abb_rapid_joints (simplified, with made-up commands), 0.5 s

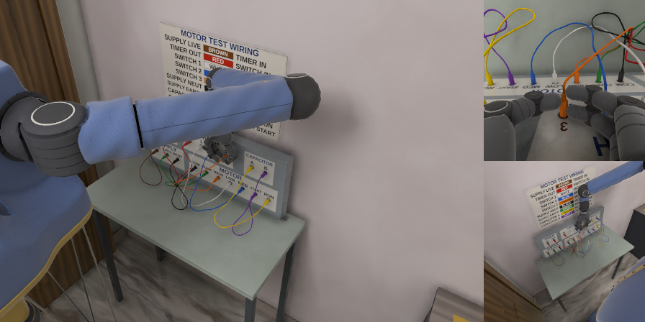R joints 94 49 -111 110 -71 -9 74, 719 -302 214, 9 -2 -100, 24 97 1, 6, tips 0 -16 158, 15 11 159, -15 14 160. Torso joints 906. Camera -417 -861 1178, 73 30 -61, 40 -91 3
MoveAbsJ [93.8,48.8,-110.7,110.0,-70.6,-9.1,73.9], v10, fine, tool0;
g_MoveTo 5.9;
Set_thumb [0.0,-15.9,158.4];
Set_index [15.2,10.7,159.1];
Set_middle [-15.2,14.5,159.7];
Set_torso [906.5];

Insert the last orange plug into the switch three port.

MoveAbsJ [96.6,49.6,-111.0,113.3,-72.1,-7.8,76.4], v100, fine, tool0;
g_MoveTo 23.4;
Set_thumb [0.0,-23.8,158.8];
Set_index [15.2,21.7,160.5];
Set_middle [-15.2,22.9,159.6];
Set_torso [910.3];
